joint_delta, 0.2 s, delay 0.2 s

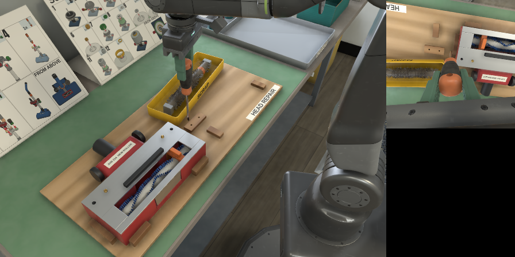R joints 14 17 81 0 82 -2, 457 -169 1130, 1 0 -100, 22 98 0, 31. Torso joints 444. Base. Camera 306 434 1600, 15 -66 -74, -98 -19 -3

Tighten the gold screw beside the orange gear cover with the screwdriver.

R479509468499523005491 B500500500
